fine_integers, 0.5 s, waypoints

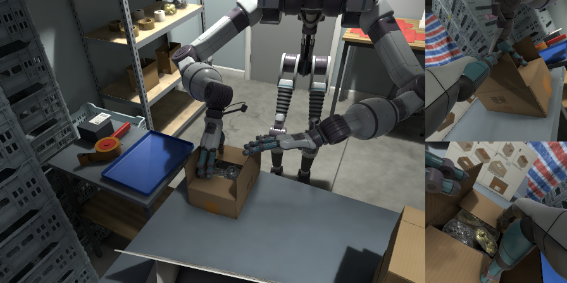R 832 -259 116, 1 0 -100, 100 -10 1, 119, tips 21 -14 152, 30 129 154, 5 130 155. L 792 -58 119, 24 -47 -85, -42 73 -53, 34, tips 72 -128 91, 37 -177 120, 7 -189 126. Base. Camera 1673 34 913, -74 -26 -62, -29 96 -5
83230,-25943,11626,23217,21072,28,11900,2100,-1397,15163,2953,12856,15393,529,12982,15473,79167,-5762,11889,-7408,28205,-8192,3448,7238,-12818,9119,3750,-17699,11962,659,-18912,12631,0,0,0

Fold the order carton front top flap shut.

83195,-25981,11369,23295,21100,-63,11900,2296,-1129,15147,2981,12916,15400,558,12893,15488,78462,-10994,10889,-7333,28516,-6371,3473,7286,-12799,9147,3768,-17676,11983,505,-18990,12535,7,-12,-2
